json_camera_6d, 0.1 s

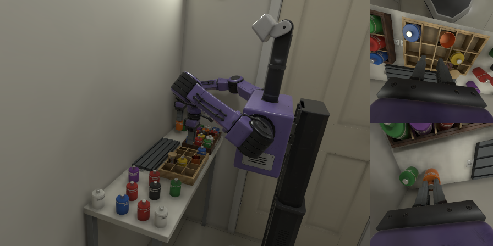R -33 -28 1690, -9 93 36, -33 31 -89, 15. L 33 91 1308, -9 93 36, -33 32 -89, 30. Base. Camera 677, 9 -93 -36
{"right": {"position": [-0.033, -0.028, 1.690], "rotation": [0.938, 0.204, -0.279, -0.333, 0.313, -0.890], "gripper": 0.015}, "left": {"position": [0.033, 0.091, 1.308], "rotation": [0.939, 0.200, -0.280, -0.333, 0.317, -0.888], "gripper": 0.030}, "base": [0.000, 0.000, 0.000]}

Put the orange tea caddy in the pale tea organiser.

{"right": {"position": [-0.024, -0.065, 1.647], "rotation": [0.938, 0.203, -0.280, -0.332, 0.312, -0.890], "gripper": 0.009}, "left": {"position": [-0.021, 0.108, 1.271], "rotation": [0.939, 0.198, -0.280, -0.332, 0.312, -0.890], "gripper": 0.030}, "base": [0.000, 0.000, 0.000]}
